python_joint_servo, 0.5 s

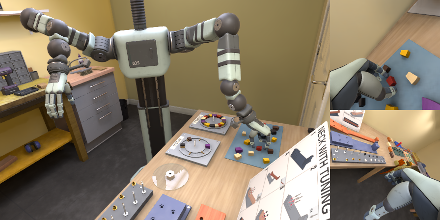R joints 140 45 48 115 57 5 -25, 518 -233 272, 0 0 -100, 100 0 0, 81, tips 13 -10 103, 18 89 104, 3 90 105, -11 90 102. L joints 112 27 3 96 35 16 39, 475 453 17, 1 -1 -100, -41 -91 0, 15, tips 13 -20 104, 13 -59 105, 5 -37 62, -8 -34 55. Torso joints 823. Base. Camera 1124 117 526, -90 -3 -43, 1 100 -9
right.servo_j([2.445, 0.793, 0.845, 2.012, 0.994, 0.087, -0.434])
right.gripper.move(0.081)
right.move_thumb(0.013, -0.010, 0.103)
right.move_index(0.018, 0.089, 0.104)
right.move_middle(0.003, 0.090, 0.105)
right.move_ring(-0.011, 0.090, 0.102)
left.servo_j([1.953, 0.479, 0.050, 1.676, 0.609, 0.286, 0.673])
left.gripper.move(0.015)
left.move_thumb(0.013, -0.020, 0.104)
left.move_index(0.013, -0.059, 0.105)
left.move_middle(0.005, -0.037, 0.062)
left.move_ring(-0.008, -0.034, 0.055)
torso.move(0.823)
base.move(0.000, 0.000, 0.000)

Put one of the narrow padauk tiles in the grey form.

left.gripper.move(0.005)
left.move_thumb(0.013, -0.026, 0.104)
left.move_index(0.013, -0.050, 0.105)
